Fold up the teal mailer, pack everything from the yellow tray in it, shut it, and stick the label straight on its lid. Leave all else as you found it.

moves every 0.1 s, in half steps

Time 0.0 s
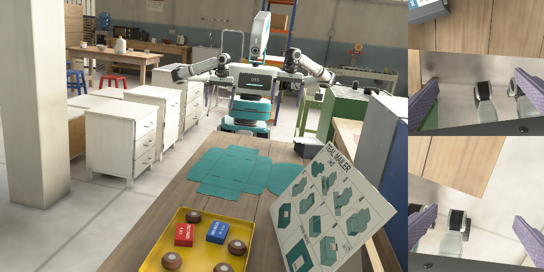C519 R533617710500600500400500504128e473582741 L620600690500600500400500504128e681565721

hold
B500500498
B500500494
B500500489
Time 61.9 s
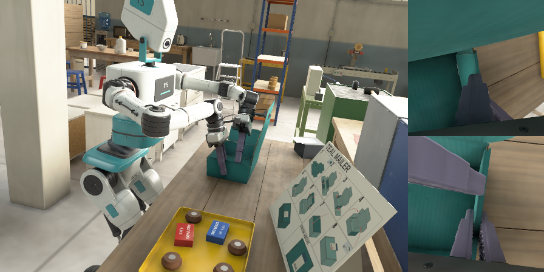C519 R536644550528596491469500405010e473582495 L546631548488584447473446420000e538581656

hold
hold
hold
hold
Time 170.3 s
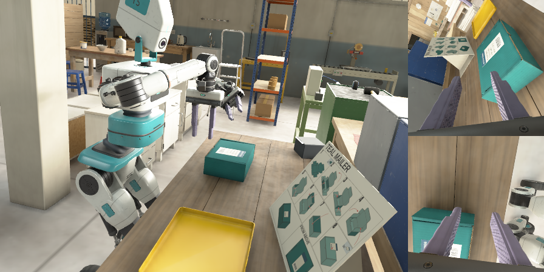C519 R510605540503600502405502530051e454558490 L549605633506528404438577518050e487575745

done
